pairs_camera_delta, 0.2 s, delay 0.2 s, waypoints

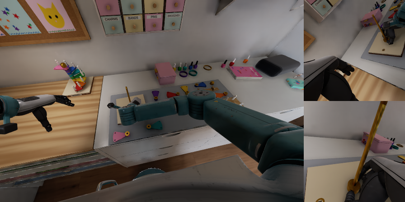R -122 38 626, -37 33 87, 53 -69 49, 17, tips 18 25 106, 17 68 108, 6 44 63. L -372 59 419, 0 62 79, -22 77 -60, 96, tips 15 12 123, 21 -106 124, 4 -106 125. Base. Head -12 52. Camera 537, 0 -62 -79

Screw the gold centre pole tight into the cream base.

R: position x=-2 y=+4 z=-1 rotation rx=+0.1 ry=-29.6 rz=-37.8 grip=+11 thumb thumb_x=-4 thumb_y=-10 thumb_z=+1 index index_x=-1 index_y=+7 index_z=+0 middle middle_x=+0 middle_y=-1 middle_z=+10 | L: position x=+0 y=+0 z=+0 | base forward=+0 left=-1 turn_left=+0.0 | head pan=+0.1 tilt=+0.0
